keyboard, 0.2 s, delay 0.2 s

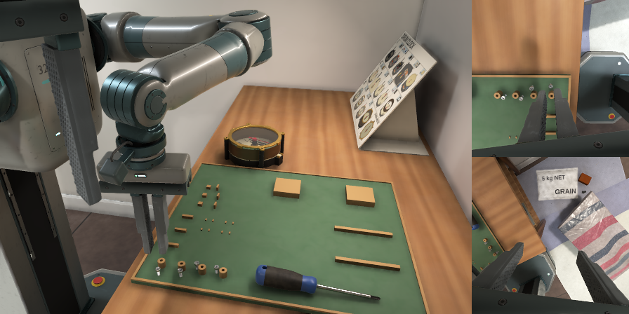R -156 161 215, 0 100 0, -74 0 -67, 92. L -136 432 485, 0 100 1, -100 0 6, 13. Base. Camera 508, 0 48 88, 100 0 0

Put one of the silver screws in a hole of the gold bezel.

-
